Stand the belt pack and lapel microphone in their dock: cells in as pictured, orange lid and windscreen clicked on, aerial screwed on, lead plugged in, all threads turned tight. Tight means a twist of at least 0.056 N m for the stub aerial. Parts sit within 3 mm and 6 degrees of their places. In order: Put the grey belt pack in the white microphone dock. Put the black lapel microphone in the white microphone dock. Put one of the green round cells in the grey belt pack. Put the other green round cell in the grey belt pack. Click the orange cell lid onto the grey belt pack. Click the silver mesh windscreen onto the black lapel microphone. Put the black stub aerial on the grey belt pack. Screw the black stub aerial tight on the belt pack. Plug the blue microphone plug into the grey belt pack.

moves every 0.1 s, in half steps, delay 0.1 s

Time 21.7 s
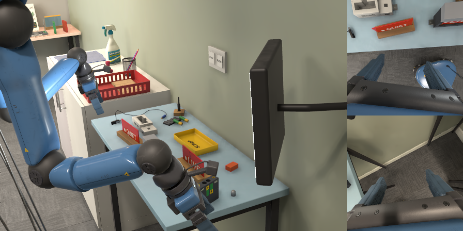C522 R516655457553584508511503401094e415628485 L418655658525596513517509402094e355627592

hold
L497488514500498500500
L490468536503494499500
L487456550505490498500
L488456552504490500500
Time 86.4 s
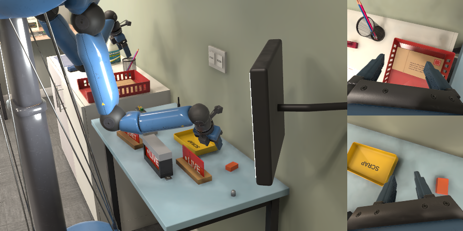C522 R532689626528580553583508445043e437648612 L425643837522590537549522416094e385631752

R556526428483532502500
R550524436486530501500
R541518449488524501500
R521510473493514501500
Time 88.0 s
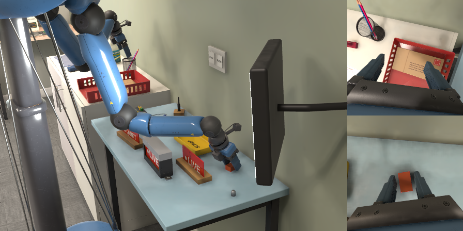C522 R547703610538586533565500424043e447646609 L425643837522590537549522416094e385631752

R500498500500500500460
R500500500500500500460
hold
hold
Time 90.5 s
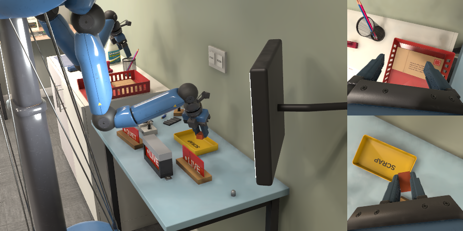C522 R518682644521590538589498454026e428649615 L425643837522590537549522416094e385631752

R431478579501474503500
R434482578501472503500
R434482578501472503500
R433484580501474503500
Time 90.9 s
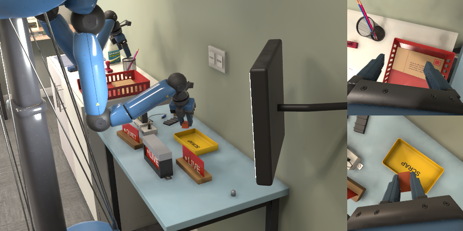C522 R503677661512591540596499473026e424649614 L425643837522590537549522416094e385631752

R432486581504474502500
R432488581504472502500
R430488581504472502500
R432490581504472502500
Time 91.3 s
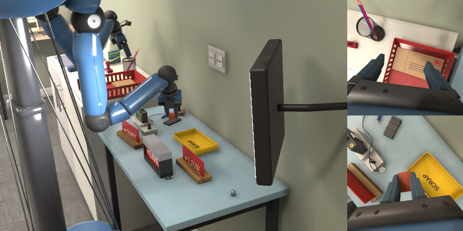C522 R488674678503591542600500493026e423649613 L425643837522590537549522416094e385631752

R432494581504474502500
R432494581505474503500
R432494581506472501500
R432496581506472501500
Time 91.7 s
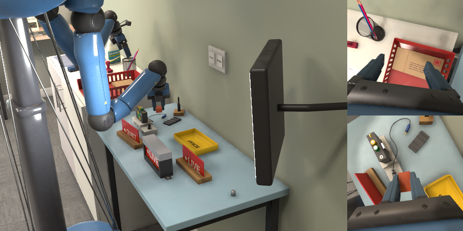C522 R473673696493590544599501513026e426649615 L425643837522590537549522416094e385631752

R431498583506474501500
R434500578508476502500
R440502570508476502500
R459514551506484501500
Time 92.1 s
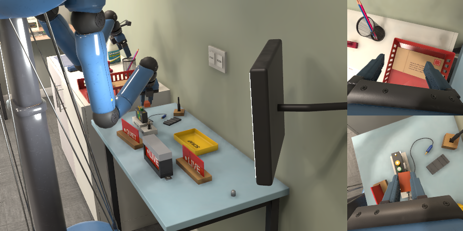C522 R458672713484588545595500532026e429649621 L425643837522590537549522416094e385631752

R478524529502492501500
R492516511502496501500
hold
hold
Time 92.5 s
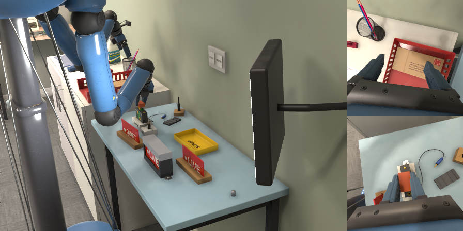C522 R451676720480587546591500540026e430649624 L425643837522590537549522416094e385631752

hold
R502504501
R504508502
R503508499
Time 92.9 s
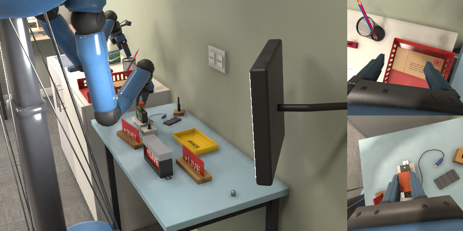C522 R452676720480586546591500540026e430649624 L425643837522590537549522416094e385631752

R501508498
R500508500
R500508500
hold
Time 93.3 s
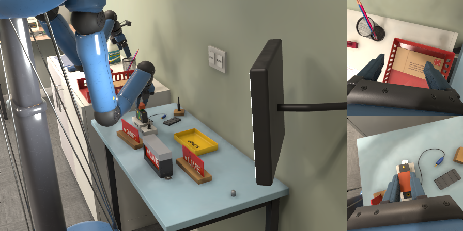C522 R452678720480586546591500540026e430649624 L425643837522590537549522416094e385631752

hold
hold
R500508500
R500514500
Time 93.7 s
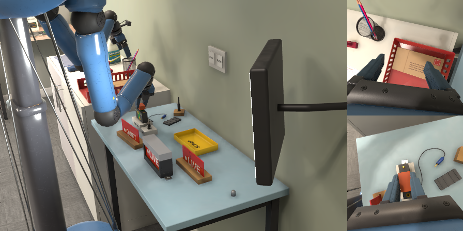C522 R452680720480586546591500540026e430649624 L425643837522590537549522416094e385631752

R498516499
R498514499
R498522499
R500528500
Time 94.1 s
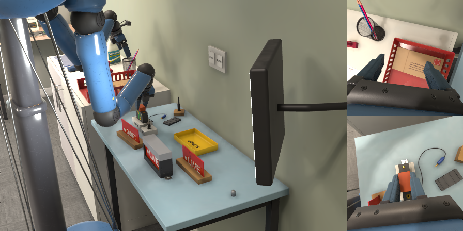C522 R452681720480586547592499540026e429649623 L425643836522590537549522416094e385631752

R500534500
R499540497
hold
hold
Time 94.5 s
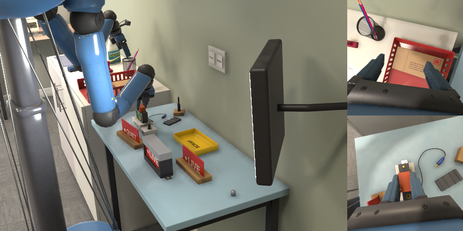C522 R452681720480585548591499540026e429649623 L425643836522590537549522416094e385631752

R498528499
R498516499
R498504499
R498496499
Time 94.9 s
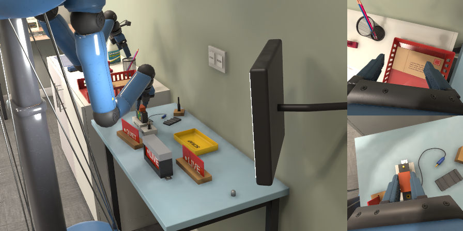C522 R452681720480586547591499540026e429649623 L425643836522590537549522416094e385632752

R498494499
hold
hold
hold
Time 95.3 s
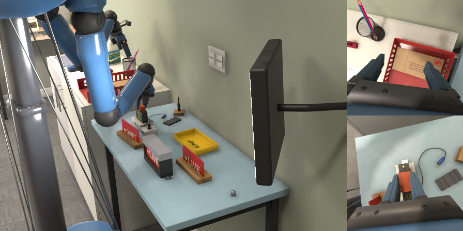C522 R452680720480586546591500540026e430649623 L425643837522590537549522416094e385631753

R501498498
hold
R501504498
R501508498498500499510
R499506497498500499508
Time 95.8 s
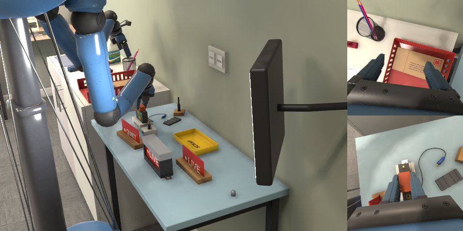C522 R452681720480586546591500540026e429649623 L425643837522590537549522416094e385631752

hold
hold
R501496498
R504476493
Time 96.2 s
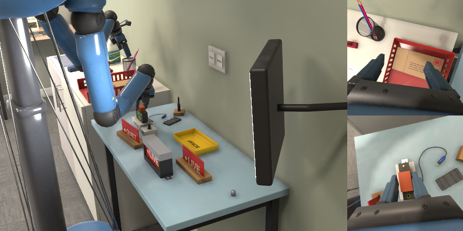C522 R452681720480587546591500540034e429649623 L425643837522590537549522416094e385631752

R509458482501500498496
R523460456497496494500
R539474428492494489500
R549484413492492485500
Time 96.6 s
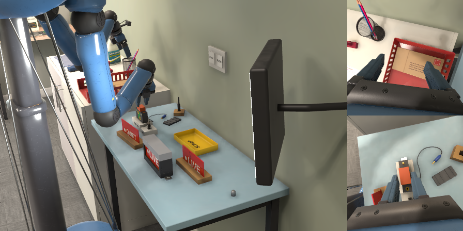C522 R455675715481587545591498542030e429649622 L425643837522590537549522416094e385631752

R554490407492490482500
R553494404489490483500
R553496404487490482500
R555496405487490482500
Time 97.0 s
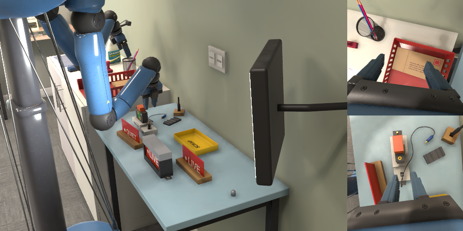C522 R466672695489592538587490548030e426649616 L425643837522590537549522416094e385631752

R555496405487490482500
R555496405486490484500
R554496402486488484500
R556496403486488484500
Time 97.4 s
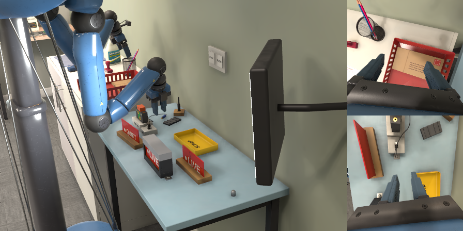C522 R478671675499596530582484555030e422649612 L425643837522590537549522416094e385631752

R556496403486490484500
R554498402486490484500
R554500402483488484500
R556500403483488484500
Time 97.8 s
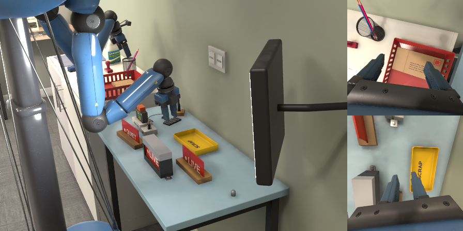C522 R491670651509598520574480565030e420649613 L425643837522590537549522416094e385631752

R556500403483490484500
R556502403483490484500
R556502403482488486500
R556506403484488487500
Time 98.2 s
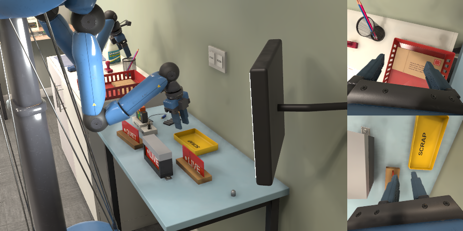C522 R503670630519598510566480573030e422649614 L425643837522590537549522416094e385631752

R557508401484490487500
R554510402482490486500
R556512403482490486500
R556516403482490488500
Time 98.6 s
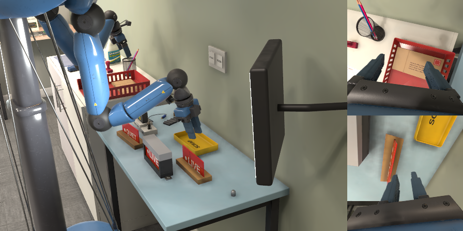C522 R514671612526596502559482579030e426649615 L425643837522590537549522416094e385631752

R556520403482490488500
R553524404482490488500
R553530406482490488500
R551538409481490490500
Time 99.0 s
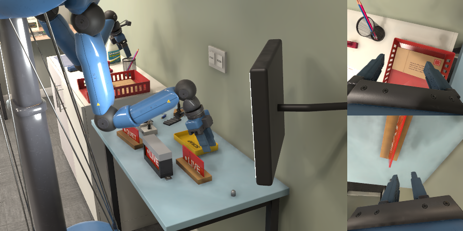C522 R527676589536593491550489586030e434649612 L425643837522590537549522416094e385631752

R550548415482492491500
R546558422484492492500
R540564429486492492500
R534556441488494493500
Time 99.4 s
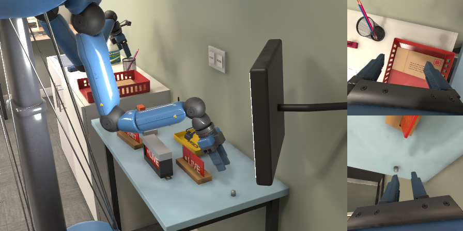C522 R537688571542589483544496590030e439648609 L425643837522590537549522416094e385631752

R525542457489496494500
R513522475
hold
R500500500
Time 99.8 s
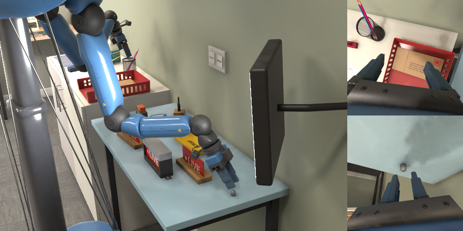C522 R541695563545587479541500591030e442647608 L425643837522590537549522416094e385631752

hold
R500504500
R504520497
R506536497
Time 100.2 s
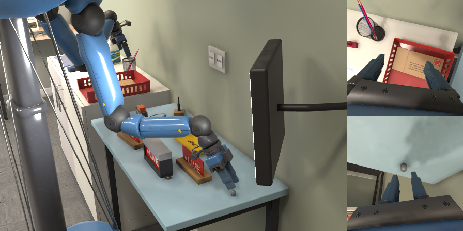C522 R541695564545587479542500591030e442647608 L425643837522590537549522416094e385631752

R506536497
R505526498
R503512499
hold
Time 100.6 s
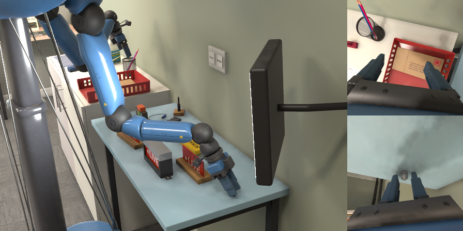C522 R543703563545587479542500591030e443647607 L425643837522590537549522416094e385631752

hold
R500498500501500498470
hold
hold
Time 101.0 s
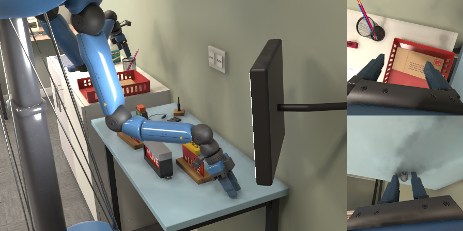C522 R543703563546586479542500591030e443647607 L425643837522590537549522416094e385631752

hold
hold
hold
R500492500
R501478498
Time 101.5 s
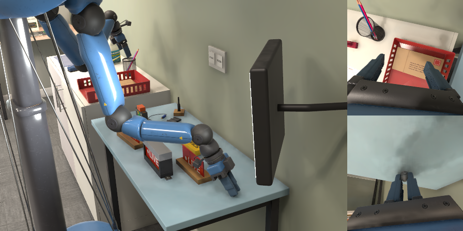C522 R543703563546586479542500591015e443647607 L425643837522590537549522416094e385631752

R498468499
R498466499
R500474500
hold
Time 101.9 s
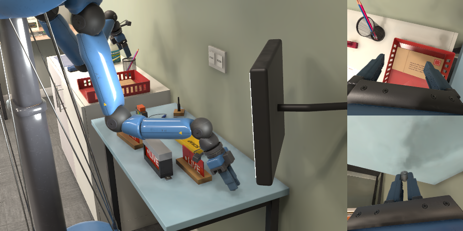C522 R543696563546586479542500591015e443647607 L425643837522590537549522416094e385631752

hold
R500500500
hold
R494494515499496502500
R488488544500488504500
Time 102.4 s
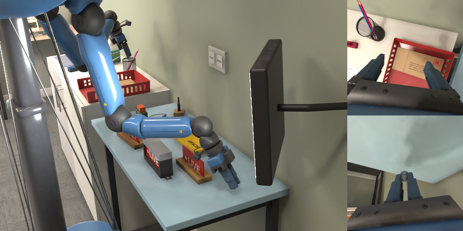C522 R543695563546587480541500591015e443647607 L425643837522590537549522416094e385631752

R480482571500480504500
R474480591499474506500
R471476600501470507500
R469476601501468507500
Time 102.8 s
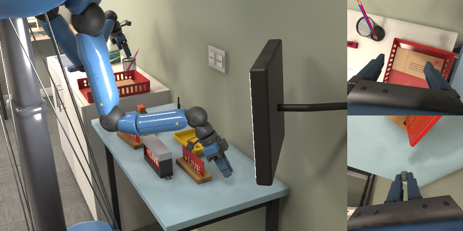C522 R538691580545588486526502597015e437648611 L425643837522590537549522416094e385631752

R467478600502470505500
R463480598502470505500
R461482599502468505500
R456484599503468504500
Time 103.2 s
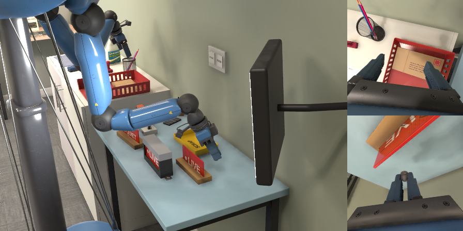C522 R530686601543590496503502600015e428649614 L425643837522590537549522416094e385631752

R452486599503470504500
R448488597503470504500
R446490593504470502500
R442492592504470502500
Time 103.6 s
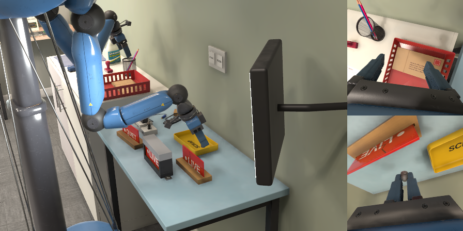C522 R520683623541591507480501598015e419649614 L425643837522590537549522416094e385631752

R440494591503472499500
R437494589503472499500
R433496587503472499500
R433500584504472500500
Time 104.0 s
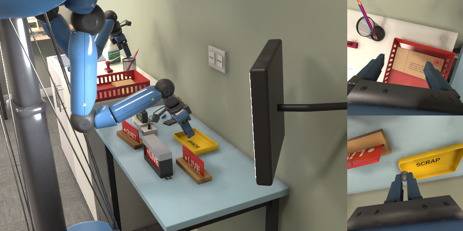C522 R506682642538591516460500592015e410648611 L425643837522590537549522416094e385631752

R429502582504472500500
R427502581504474497500
R425504580504474497500
R424504579504474497500
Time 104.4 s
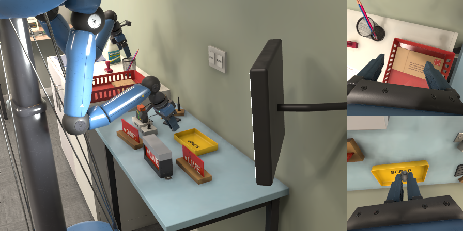C522 R488682662535590526441500581015e405646600 L425643837522590537549522416094e385631752

R423506577504474497500
R423506577505474496500
R423508577505476496500
R421508576505476496500
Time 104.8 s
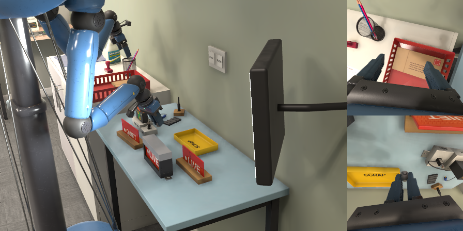C522 R474683676533588534428500570015e408645593 L425643837522590537549522416094e385631752

R435514567504478497500
R462528550503486499500
R490530536503492499500
R512522524
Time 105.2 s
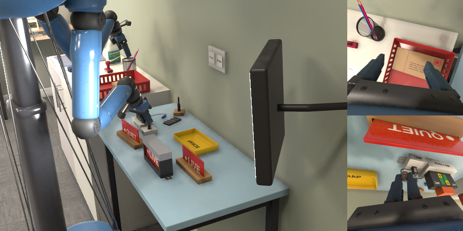C522 R462688689530587539420501560015e416646591 L425643837522590537549522416094e385631752

R525512518
R529506513
R527504512
R526500514
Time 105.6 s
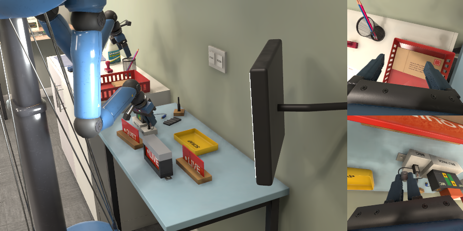C522 R467690693530587540419500559015e417647596 L425643837522590537549522416094e385631752

R518492514
R501480512
R484478512
R476484515
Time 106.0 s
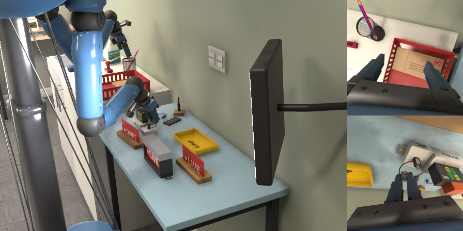C522 R470688696530587540419500559015e418648600 L425643837522590537549522416094e385631752

R471492516
R470498518
R477502513
hold
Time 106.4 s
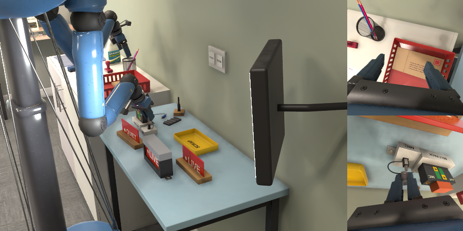C522 R464686699530587540419501559015e420648601 L425643837522590537549522416094e385631752

hold
hold
R498502499
R497506501
R497508501
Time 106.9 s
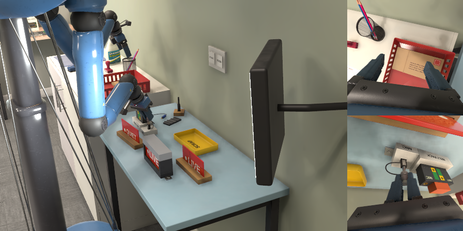C522 R463687700530587540419500559015e421648601 L425643837522590537549522416094e385631752

R500508500
R500508500
R500508500
hold
